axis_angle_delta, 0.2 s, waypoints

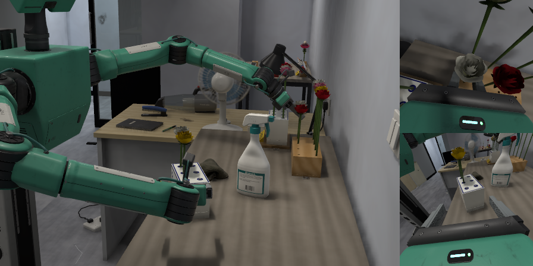R 603 -225 137, -24 94 -25, 97 25 2, 110. L 851 525 169, 72 17 -67, 23 -97 0, 26. Base. Camera 930 -1322 630, -24 93 -29, 97 26 1

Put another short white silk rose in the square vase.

right position: 0.0 0.0 0.0; rotation: 0.91 -0.30 0.28 0.1
left position: 0.1 0.0 -0.2; rotation: 0.24 -0.94 0.22 0.1
base: 0.0 0.0 0.0
